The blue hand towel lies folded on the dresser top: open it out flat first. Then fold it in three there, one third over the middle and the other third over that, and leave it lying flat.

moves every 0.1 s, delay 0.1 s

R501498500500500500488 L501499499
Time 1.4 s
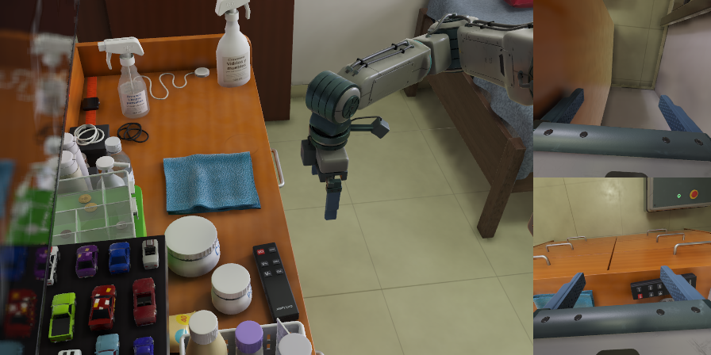C543 R525693451500600500515500401110e591648512 L489720281500600500514500401110e573697293

R489499506
R470501516500500500476
R452504525500501500500
R442507530500501500472
R438509532
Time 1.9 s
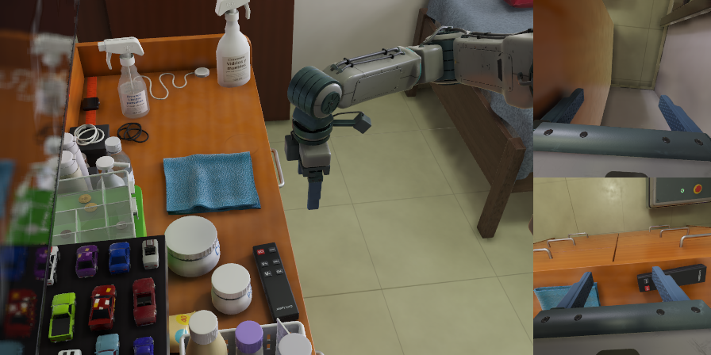C543 R516694456500600500514500401076e589654509 L489720281500600500514500401110e573697293

R437510532500501500483
R438512532
R438514532501500501483
R438517532501500501500
R439519532
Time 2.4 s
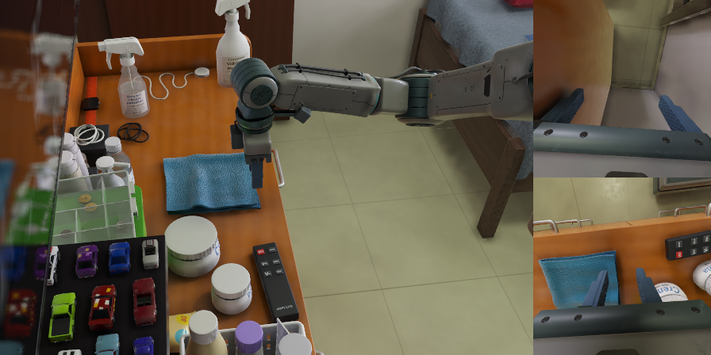C543 R491699469500600499513499401040e576670494 L489720281500600500514500401110e573697293

R451516525
R469510515
hold
hold
hold
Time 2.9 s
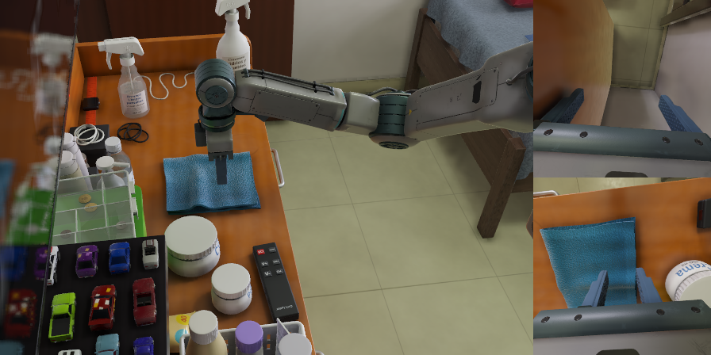C543 R476704476500600500513500401040e563674484 L489720281500600500514500401110e573697293

R501499500
hold
R497508499
R492520497
R487532496
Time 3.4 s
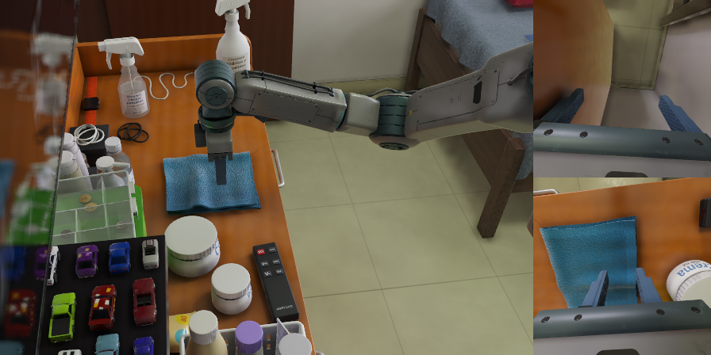C543 R475705476500600500513500401040e562675483 L489720281500600500514500401110e573697293

R484540495
R486538496
R491532497
R497524498
R501519499
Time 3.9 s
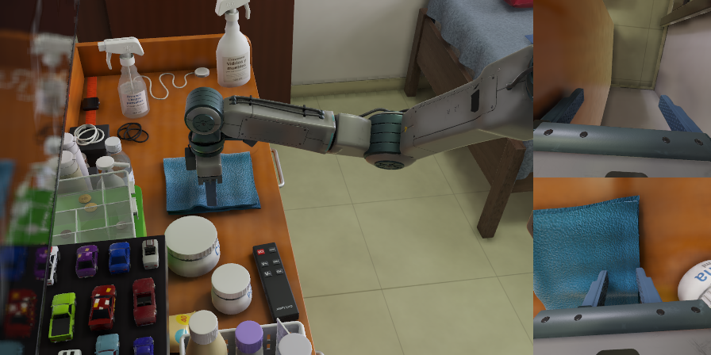C543 R470719475500600500513500401040e559680475 L489720281500600500514500401110e573697293

R502512500
R502507499
hold
hold
hold
R502505500500501499493
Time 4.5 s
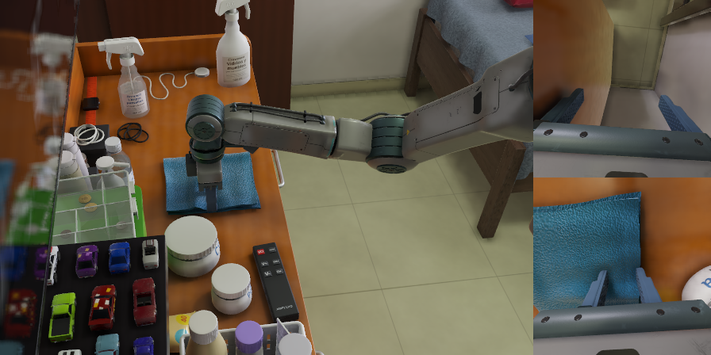C543 R470722475499600500513501401040e560681474 L489720281500600500514500401110e573697293

R501501501
R501497503500501499490
R501497505
R501497508500500500490
R501498508500500500490
R501498508500500500490
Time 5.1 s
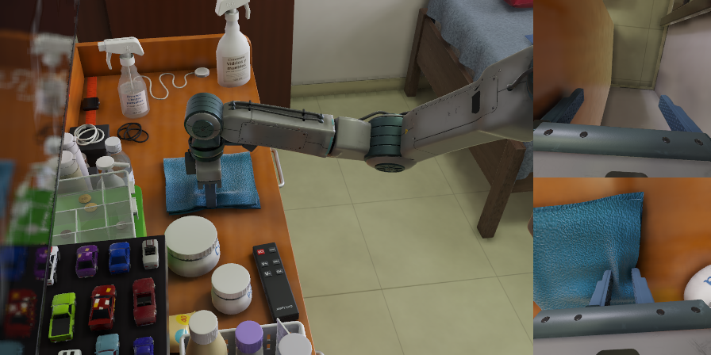C543 R470722476500600500512500401027e559680474 L489720281500600500514500401110e573697293

R501499506500500500490
hold
hold
R501499501500500500494
R501499500500500500494
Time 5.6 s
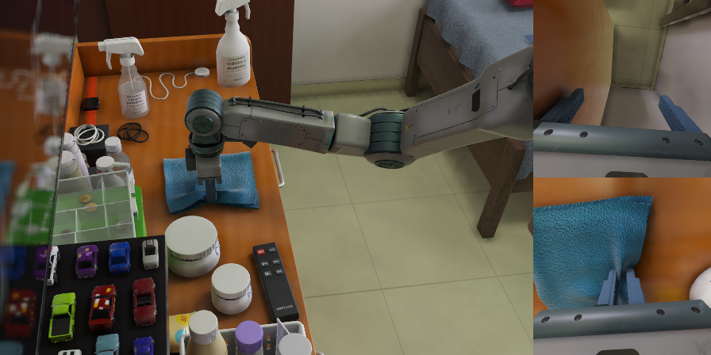C543 R469721478500600500512500401012e559679476 L489720281500600500514500401110e573697293

R501496501500500500495
R500480506500500500495
R499463512500500500495
R499463511
R500474507
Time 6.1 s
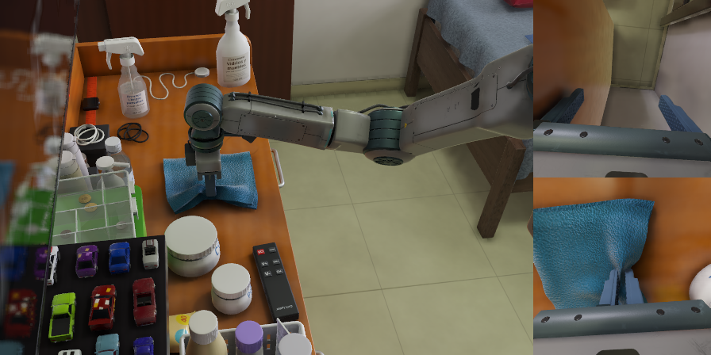C543 R469718480500600500512500401009e559678477 L489720281500600500514500401110e573697293

hold
hold
hold
hold
hold
hold
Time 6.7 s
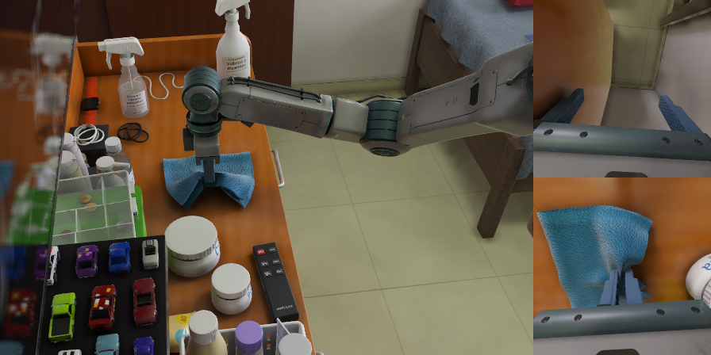C543 R469711482500600500513500401009e558675480 L489720281500600500514500401110e573697293

hold
hold
R502497499
hold
R503497499
R502497499
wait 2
R501501498
R502515494
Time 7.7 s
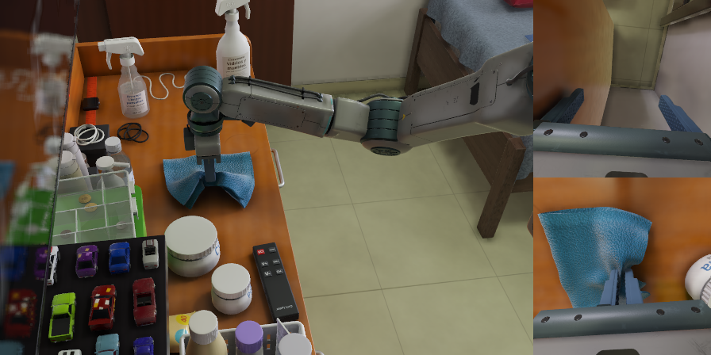C543 R469711482500600500513500401009e558675480 L489720281500600500514500401110e573697293

R503529489
R503532489
R502525492500500500510
R501513493500500501505
R502506492500500500520
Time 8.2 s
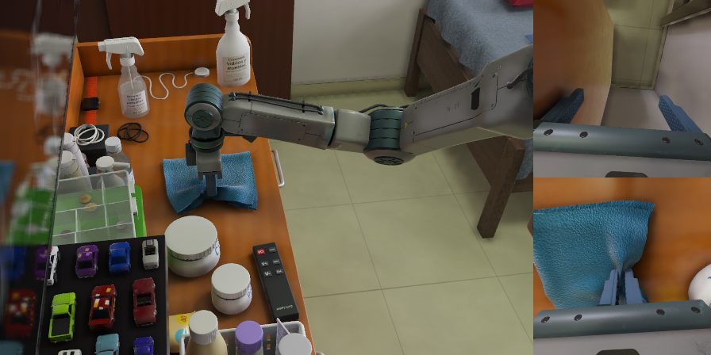C543 R470720479500600500512500401009e559679477 L489720281500600500514500401110e573697293

R503505490
R502503489500500500535
R502500488
R503499487500500500540
R503499487500500500522
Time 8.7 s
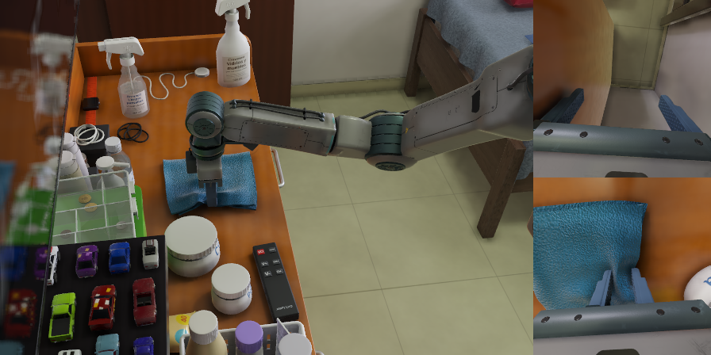C543 R470721476500600500513500401038e560680475 L489720281500600500514500401110e573697293

R503499488
R502499490
R501497494
R501490497
R501480500500500500480
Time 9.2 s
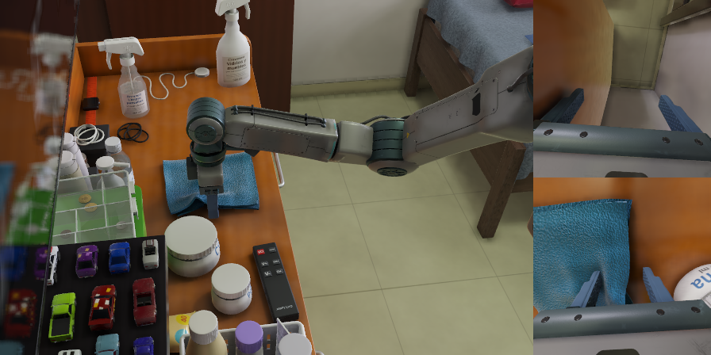C543 R471722472500600500513500401060e560682473 L489720281500600500514500401110e573697293

R500463505
R500451510
R500457510
R501472507
hold
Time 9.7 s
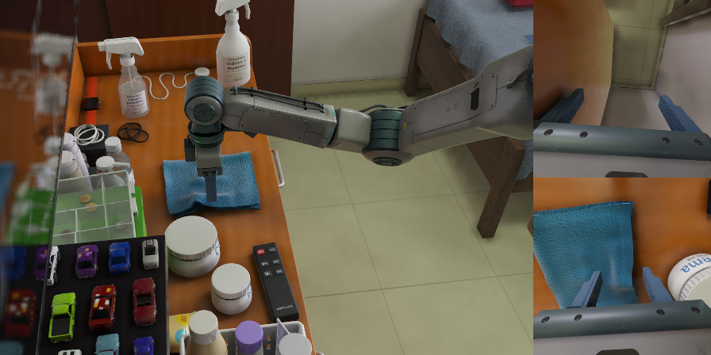C543 R470709474500600500513500401050e558678477 L489720281500600500514500401110e573697293

hold
hold
hold
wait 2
R501509502500499500497
R501520505500497500500
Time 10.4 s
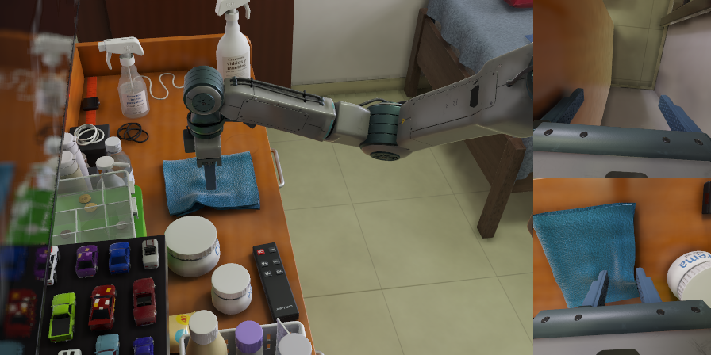C543 R470707475500600500513500401040e557676478 L489720281500600500514500401110e573697293

R501529507500496500500
R500531508500496500500
R500528506500497500495
R501524503
R501518501
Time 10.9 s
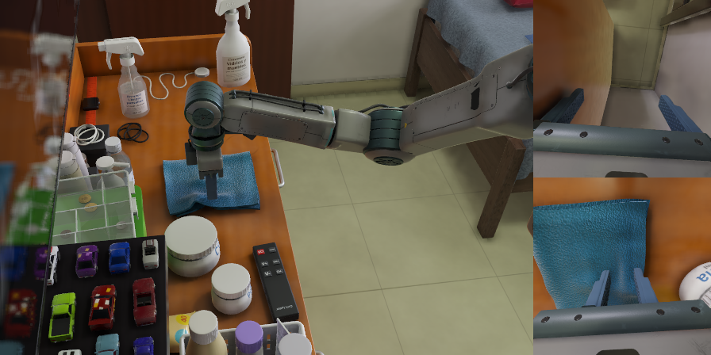C543 R470718477500600500517500401034e559678477 L489720281500600500514500401110e573697293

R501513499500500501509
R502508498
R502504496500500500516
R502502494
R502502493
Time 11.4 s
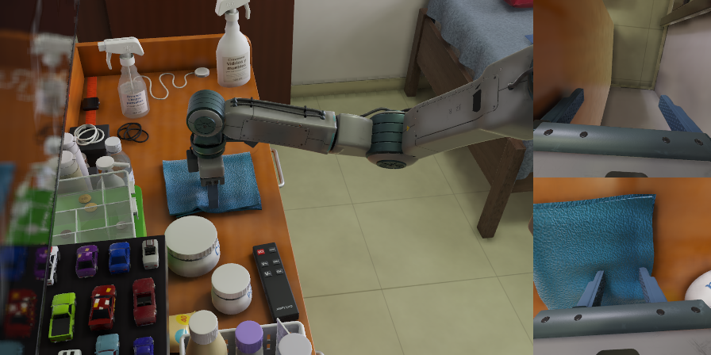C543 R470721477500600500517500402049e560680476 L489720281500600500514500401110e573697293

R502502494
R502501495
R502494496
R502484496501500500490
R502471494
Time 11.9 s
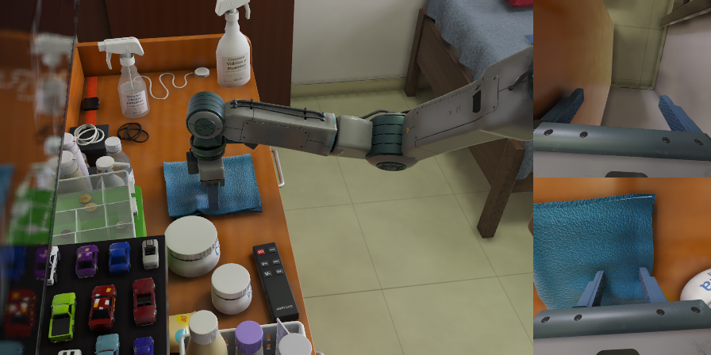C543 R470721476500600499517499402049e560680475 L489720281500600500514500401110e573697293

R502461491
R502466492
R502478494
hold
hold
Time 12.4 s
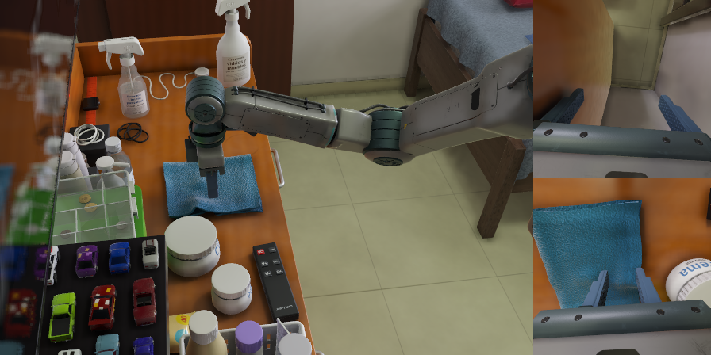C543 R471711473500600500517500402039e559678476 L489720281500600500514500401110e573697293

hold
hold
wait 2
R503510495
R505521492
R505528492499501500500
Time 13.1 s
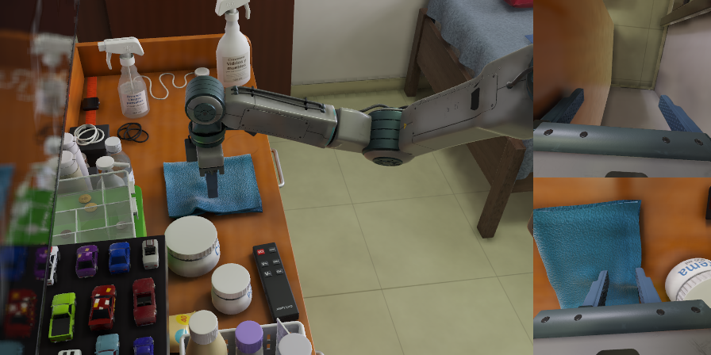C543 R471711473500600500517500402039e558678476 L489720281500600500514500401110e573697293

R504526494
R502518498
R501512499500500501494
R501506501
R501502503500500500483
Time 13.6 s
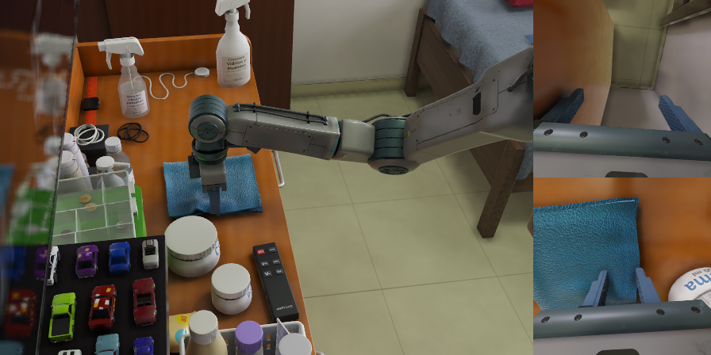C543 R472720471500600499517499401039e561682474 L489720281500600500514500401110e573697293

R500499505
R500499507500500500490
R499499507500500500490
R500499508501500500496
hold
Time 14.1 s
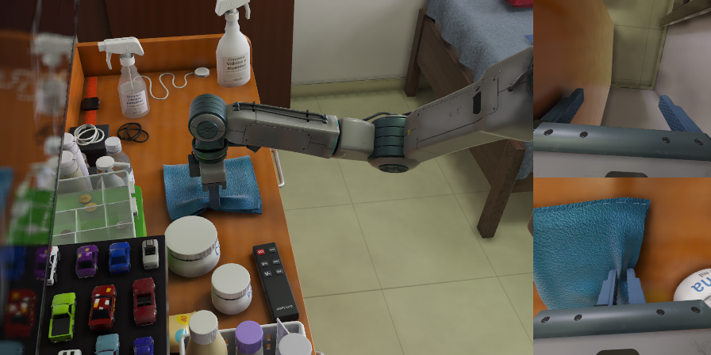C543 R471721473500600499517499401012e561681474 L489720281500600500514500401110e573697293

hold
hold
R501499500500500500494
R501499500500500500494
R500496501500500500495
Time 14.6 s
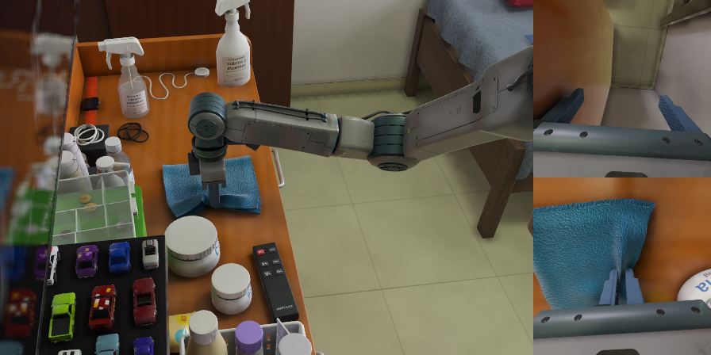C543 R471721475500600500517500401010e561681475 L489720281500600500514500401110e573697293

R499480506500500501495
R499465511
R499465511
R500476507
hold
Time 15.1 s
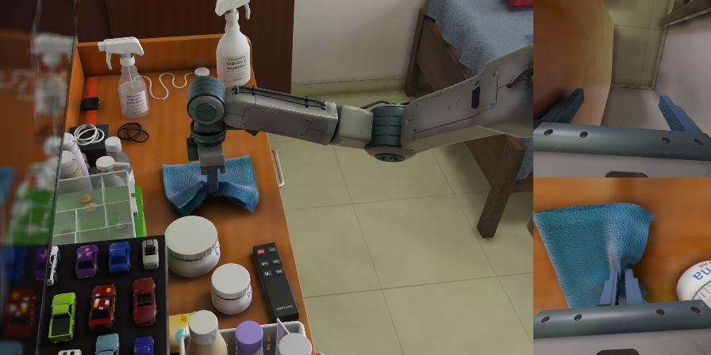C543 R471713478499600500517500401009e560678478 L489720281500600500514500401110e573697293

hold
hold
hold
hold
hold
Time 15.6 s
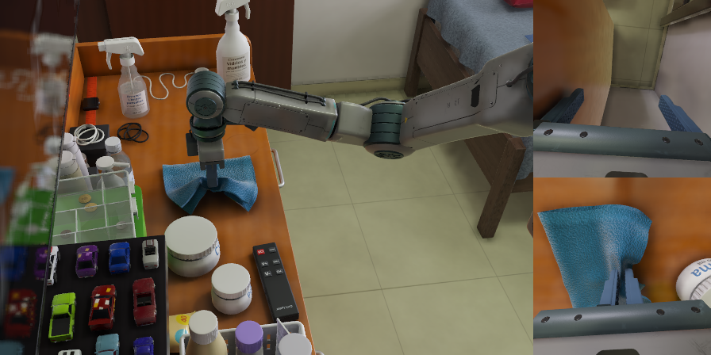C543 R471711478499600500517500401009e559676479 L489720281500600500514500401110e573697293

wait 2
R502515495
R503529491
R503534490
R502526493500500500510
R501514494500500500505
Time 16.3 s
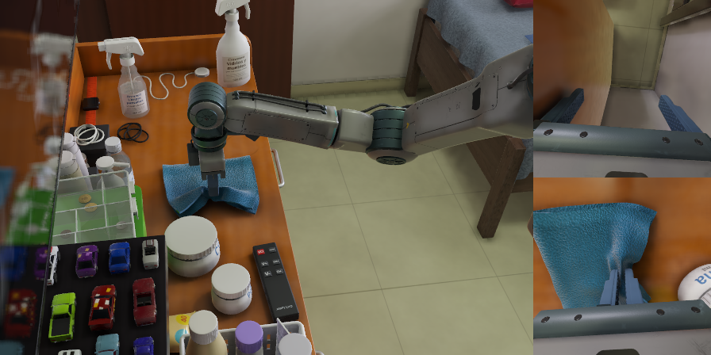C543 R471718476500600500517500401009e561679477 L489720281500600500514500401110e573697293

R502506492500500500519
R503502489
R503503488500500500533
R503502488
R503501488500500500538
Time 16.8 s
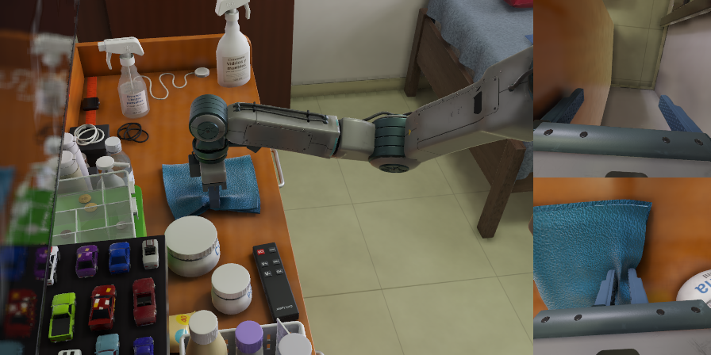C543 R471722474499600500517500401015e561681474 L489720281500600500514500401110e573697293

R503500489
R503500491
R502499493
R502498495
R502491497
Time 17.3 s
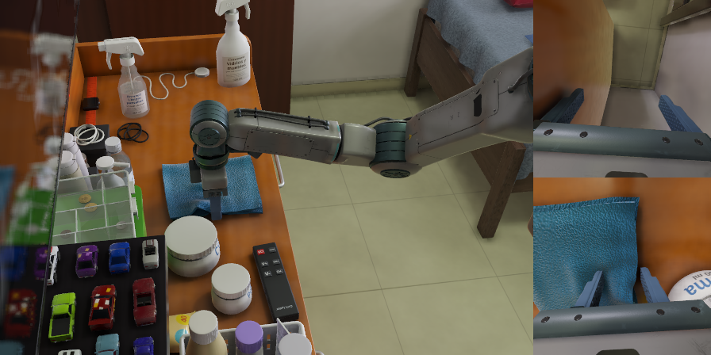C543 R472722470499600500517501401053e562683472 L489720281500600500514500401110e573697293

R503480498499500500487
R511462501
R518449503
R518456503
R513472502
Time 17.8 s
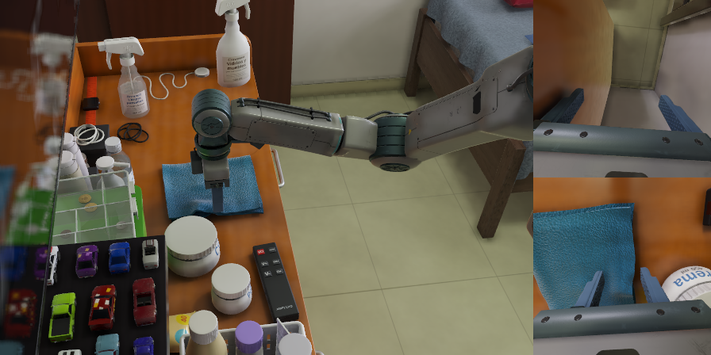C543 R474713470499600500517500401047e562680477 L489720281500600500514500401110e573697293

R506488500500500499500
hold
hold
hold
hold
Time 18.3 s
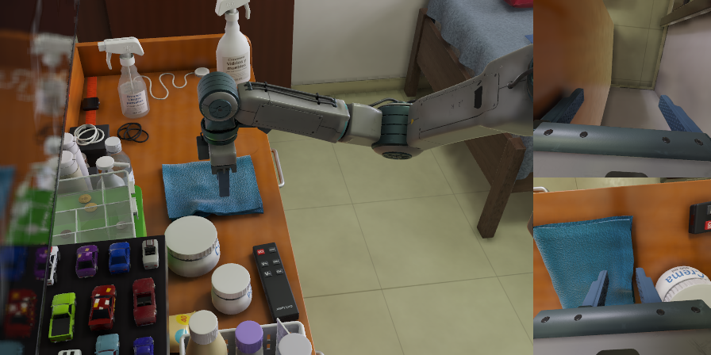C543 R477707470500600500517500401040e563678480 L489720281500600500514500401110e573697293

hold
hold
hold
R498517501
R496534503501499500500
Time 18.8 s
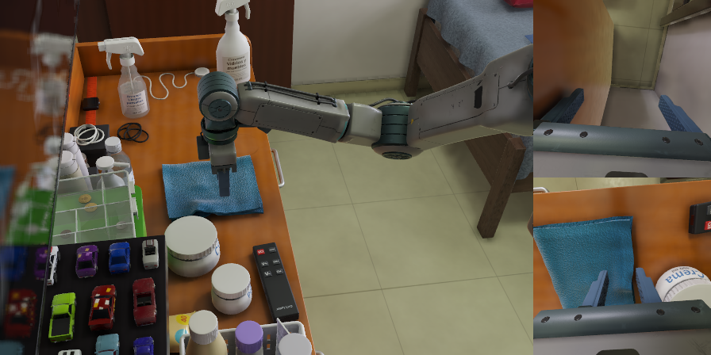C543 R477707470500600500517500401040e563678480 L489720281500600500514500401110e573697293

R497540503
R498534501
R500522500
R501513499
hold
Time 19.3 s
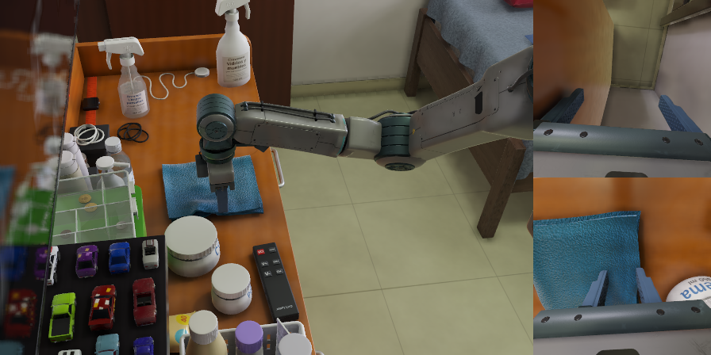C543 R476720471500600500517500402040e564682476 L489720281500600500514500401110e573697293

R501502500500500500493
R501500501
R500499503500500500490
R500498505500500501490
R500497507500500501490
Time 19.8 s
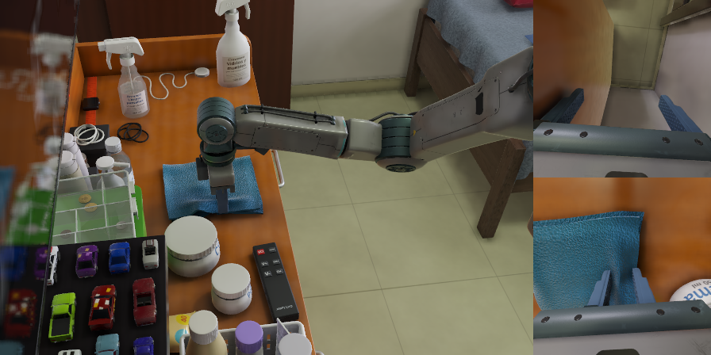C543 R476721472500600500518500402024e565682476 L489720281500600500514500401110e573697293

R500497508500500500490
R500497507500500500490
R500497505
hold
hold
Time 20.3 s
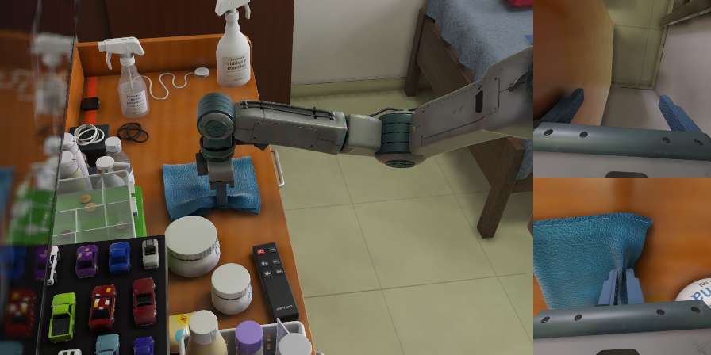C543 R475721475500600500518500402011e565681477 L489720281500600500514500401110e573697293

R501498500500500500494
R501498500500500500494
hold
hold
R501499499500500500515
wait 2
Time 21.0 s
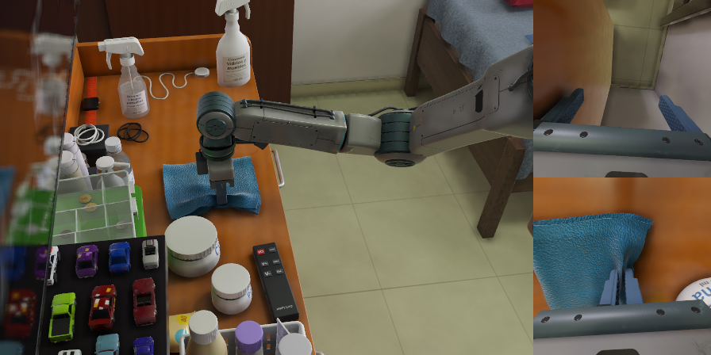C543 R475721475500600500518500402009e564681478 L489720281500600500514500401110e573697293

hold
hold
R501496500
R501493500
R501492500
hold
